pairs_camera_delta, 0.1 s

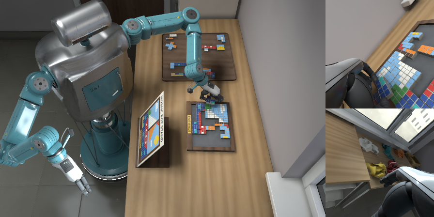R -316 271 1124, 1 58 82, 65 62 -45, 96, tips 15 -12 123, 21 106 124, 4 106 125. L 249 -39 1546, 2 57 82, -98 -17 14, 25, tips 16 -19 107, 16 -74 107, 6 -45 63. Base. Camera 1299, -2 -58 -82

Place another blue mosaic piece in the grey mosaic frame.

R: position x=+0 y=+0 z=+0 | L: position x=-21 y=+44 z=-30 rotation rx=+0.1 ry=+11.9 rz=+16.7 grip=-15 thumb thumb_x=+1 thumb_y=-10 thumb_z=-2 index index_x=+2 index_y=+10 index_z=-3 middle middle_x=+0 middle_y=+0 middle_z=+0 | base forward=+0 left=+0 turn_left=+0.0
